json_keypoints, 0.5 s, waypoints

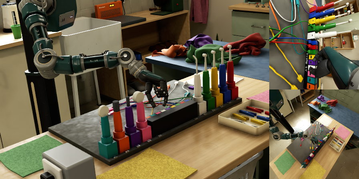R 692 -293 90, 28 -50 -82, 88 47 1, 13, tips 15 27 124, 15 67 125, 7 43 74, -10 40 66, -21 39 60. Base. Camera 1291 -1703 710, -42 84 -34, 91 41 -8
{"arm": {"points": [659.1, -233.4, 188.2, 678.0, -301.0, 89.5, 706.9, -285.5, 89.8], "thumb": [15.4, 27.1, 124.0], "index": [15.3, 66.7, 125.2], "middle": [6.6, 43.1, 74.0], "ring": [-10.0, 40.1, 65.6], "little": [-21.2, 38.9, 59.9]}, "base": [0.0, 0.0, 0.000]}

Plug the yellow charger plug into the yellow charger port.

{"arm": {"points": [644.7, -283.0, 165.8, 651.4, -353.2, 67.3, 682.6, -342.9, 67.6], "thumb": [15.5, 27.1, 124.0], "index": [15.1, 66.9, 125.2], "middle": [6.5, 43.4, 73.4], "ring": [-10.1, 40.1, 65.4], "little": [-20.9, 38.8, 59.8]}, "base": [-0.1, 0.0, 0.000]}
